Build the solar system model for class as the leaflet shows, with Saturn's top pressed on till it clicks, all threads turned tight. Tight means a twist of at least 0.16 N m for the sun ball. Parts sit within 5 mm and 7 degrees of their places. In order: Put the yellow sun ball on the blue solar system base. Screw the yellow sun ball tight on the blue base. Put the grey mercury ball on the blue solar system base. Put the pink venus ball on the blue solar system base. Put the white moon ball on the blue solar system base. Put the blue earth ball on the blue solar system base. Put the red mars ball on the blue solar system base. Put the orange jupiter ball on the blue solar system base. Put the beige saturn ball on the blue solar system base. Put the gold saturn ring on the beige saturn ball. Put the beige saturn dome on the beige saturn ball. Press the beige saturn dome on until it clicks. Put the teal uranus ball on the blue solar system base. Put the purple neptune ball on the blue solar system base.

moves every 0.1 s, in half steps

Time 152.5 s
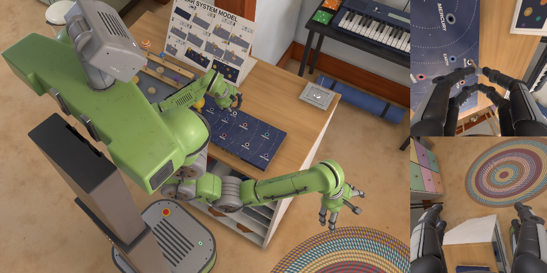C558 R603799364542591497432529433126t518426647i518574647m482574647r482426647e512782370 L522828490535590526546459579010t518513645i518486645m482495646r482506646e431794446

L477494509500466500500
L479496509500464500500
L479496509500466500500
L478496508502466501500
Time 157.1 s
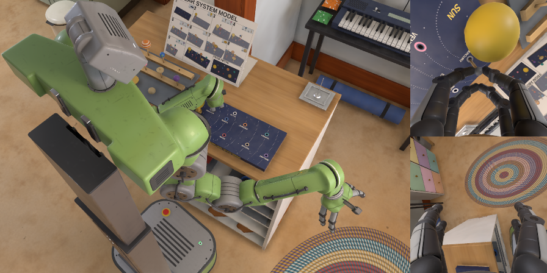C558 R603799364542591497432529433126t518426647i518574647m482574647r482426647e511782370 L504833498506590543476460588010t519513646i518486645m482495646r482506646e429796445

L496502499i498520491
L496502499i498520491
L496504499i498520491
Li498520491
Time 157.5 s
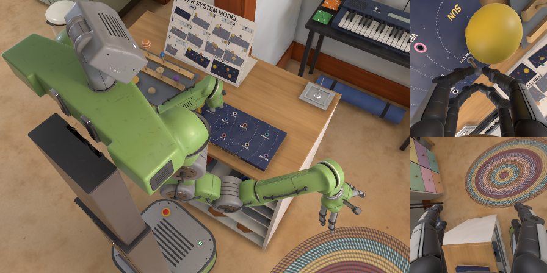C558 R603799364542591497432529433126t518426647i518574647m482574647r482426647e511782370 L503834498506590543476460588010t519513646i518486645m482495646r482506646e429796445

Li498520491
Li498520491
Li498520491
Li498520491
L497502500i498520491
L497504500i498520491
L497508500i498520491
